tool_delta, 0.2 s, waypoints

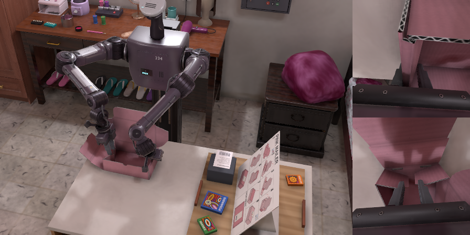R -302 1377 1446, 17 98 -6, 28 1 96, 29. L -93 1416 1432, 15 84 52, -96 0 28, 24. Base. Camera 1450, 1 63 78, 100 -1 0

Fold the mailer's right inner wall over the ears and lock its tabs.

R500501505499501500500 L500492500500500500476 B500500500
